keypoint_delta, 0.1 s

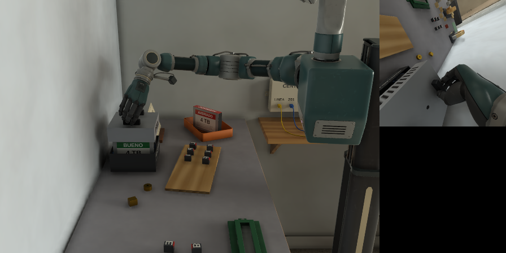R -207 499 1337, -42 91 -3, 7 0 -100, 9, tips 15 35 124, 20 60 126, 3 59 125, -12 55 121, -27 56 110. Base. Camera 690, 0 37 93, 100 1 0

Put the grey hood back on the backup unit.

R500508499501500492499500511t501541477i499473487m502486493r501494497 B500500500
